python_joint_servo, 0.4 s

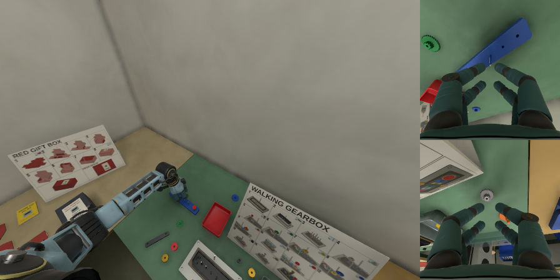R joints 53 92 -123 114 -102 33 -26, 128 -374 54, -22 22 -95, -70 -72 -1, 17, tips 19 -17 131, 19 17 131, -19 17 131, -19 -17 131. L joints 21 33 -35 79 -132 73 46, 481 234 63, 9 -19 -98, 90 44 -1, 14, tips 19 15 131, 19 -15 131, -19 -15 131, -19 15 131. Torso joints 830. Base. Camera 135 15 779, 74 15 -65, 20 -98 0
right.servo_j([0.918, 1.605, -2.139, 1.989, -1.786, 0.578, -0.451])
right.gripper.move(0.017)
right.move_thumb(0.019, -0.017, 0.131)
right.move_index(0.019, 0.017, 0.131)
right.move_middle(-0.019, 0.017, 0.131)
right.move_ring(-0.019, -0.017, 0.131)
left.servo_j([0.372, 0.577, -0.615, 1.378, -2.305, 1.272, 0.802])
left.gripper.move(0.014)
left.move_thumb(0.019, 0.015, 0.131)
left.move_index(0.019, -0.015, 0.131)
left.move_middle(-0.019, -0.015, 0.131)
left.move_ring(-0.019, 0.015, 0.131)
torso.move(0.830)
base.move(0.000, 0.000, 0.000)

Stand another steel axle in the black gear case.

right.gripper.move(0.018)
left.servo_j([0.371, 0.563, -0.624, 1.340, -2.312, 1.241, 0.787])
left.move_index(0.019, -0.014, 0.131)
left.move_middle(-0.019, -0.014, 0.131)
left.move_ring(-0.019, 0.014, 0.131)
